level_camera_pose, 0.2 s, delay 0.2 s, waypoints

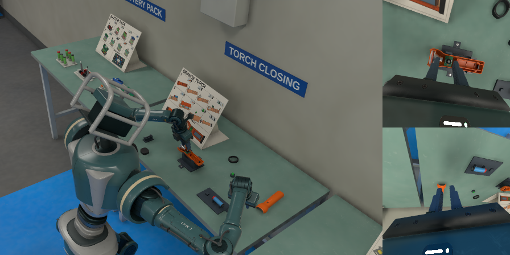R 277 1181 1158, 21 88 42, -90 0 44, 18. L 40 1244 1613, 25 95 21, 62 1 -78, 32. Base. Camera 1339, 3 58 82, 100 -5 0
R569795540521588542410500544018 L510811653525595521562501422032 B500500500

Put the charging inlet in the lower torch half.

L490808663528594519555500417042
